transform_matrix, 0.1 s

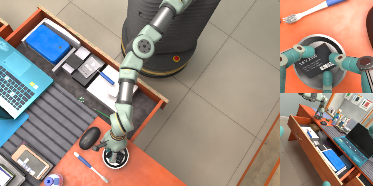R 452 -124 401, 2 99 -12, 100 -2 -2, 142, tips 0 -82 147, 71 41 147, -71 41 147. L 432 827 155, 19 32 -93, 81 -59 -3, 35, tips 0 13 144, 28 -14 146, -28 -14 146. Camera 437 941 1321, -13 -29 -95, -99 14 9
right matrix: 0.024 1.000 0.020 0.452 0.121 -0.022 0.992 -0.124 0.992 -0.021 -0.122 0.401; gripper: 0.142; thumb: 0.000 -0.082 0.147; index: 0.071 0.041 0.147; middle: -0.071 0.041 0.147
left matrix: 0.557 0.807 0.194 0.432 0.742 -0.589 0.320 0.827 0.372 -0.034 -0.927 0.155; gripper: 0.035; thumb: 0.000 0.013 0.144; index: 0.028 -0.014 0.146; middle: -0.028 -0.014 0.146

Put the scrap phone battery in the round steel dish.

right matrix: 0.023 1.000 0.020 0.452 0.120 -0.022 0.992 -0.124 0.992 -0.020 -0.121 0.401
left matrix: 0.557 0.807 0.194 0.432 0.742 -0.589 0.320 0.827 0.372 -0.034 -0.927 0.148; gripper: 0.020; thumb: 0.000 0.011 0.143; index: 0.018 -0.010 0.143; middle: -0.018 -0.011 0.143
